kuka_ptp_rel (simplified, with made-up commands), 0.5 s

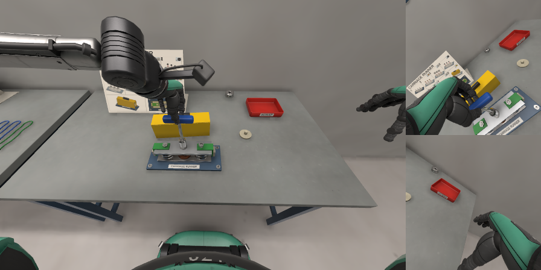R joints -5 62 41 116 64 -88 13, 427 -479 1021, 1 0 -100, 99 -14 1, 96, tips 15 -12 123, 21 106 124, 4 106 125, -13 107 122, -28 104 102. L joints 125 49 -104 132 70 -75 81, 432 81 1028, 1 -1 -100, -100 10 -1, 14, tips 16 -29 124, 22 -59 126, 4 -58 125, -12 -56 122, -28 -54 109. Torso joints 241. Base. Camera 138 2 1289, 65 2 -76, 2 -100 0

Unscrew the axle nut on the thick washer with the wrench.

L: PTP_REL {A1 -0.58, A2 0.00, A3 -0.35, A4 0.22, A5 -0.92, A6 0.22, A7 0.43}
L: GRIP(0.4)
